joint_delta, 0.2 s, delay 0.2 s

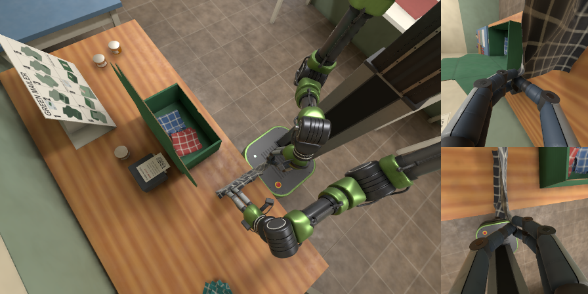R joints -32 -2 121 15 -99 123, 416 -39 211, 17 -29 -94, -3 -96 29, 0, tips 0 -6 146, 12 4 148, -12 3 147. L joints -11 26 74 20 -96 -77, 617 -38 210, 0 -87 -50, 0 50 -87, 0, tips 0 7 146, 12 -3 147, -12 -5 148. Torso joints 718. Base. Camera 765 -52 934, -28 -19 -94, -79 60 12

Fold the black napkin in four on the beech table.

R544486462505497464501t500511495i500489495m500492497 L465512428496569513501t500489495i500510495m500511495 B500500500
